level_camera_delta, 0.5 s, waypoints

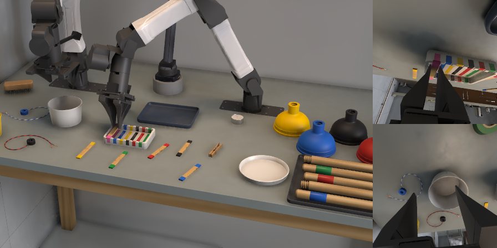R -374 775 1721, 0 100 5, 96 1 -29, 75. L -199 860 1597, -15 85 -50, 96 0 -28, 15. Camera 890, 0 47 88, 100 0 0

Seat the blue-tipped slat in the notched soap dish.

R500500500 L515481487500502500500
